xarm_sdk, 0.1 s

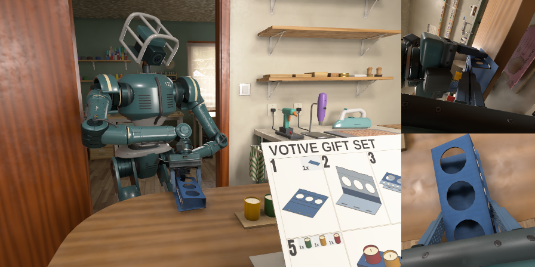R 495 -83 20, 45 -21 -87, -42 -91 0, 78. L 433 -63 39, 91 -41 0, -4 -11 -99, 1. Base. Camera 1169 -511 362, -79 58 -18, 59 81 -1
right.set_servo_cartesian([495.3, -83.3, 20.2, 179.7, -30.1, -24.7])
right.set_gripper_position(606)
left.set_servo_cartesian([433.1, -62.8, 38.7, -89.7, -6.7, -114.0])
left.set_gripper_position(10)
base.move(0.0, 0.0, 0.0)

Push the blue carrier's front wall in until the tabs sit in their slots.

right.set_servo_cartesian([495.5, -81.2, 22.0, 180.0, -30.1, -24.8])
right.set_gripper_position(599)
left.set_servo_cartesian([432.2, -64.9, 31.8, -90.0, -2.1, -114.5])
left.set_gripper_position(4)
base.move(0.0, 0.1, 0.0)
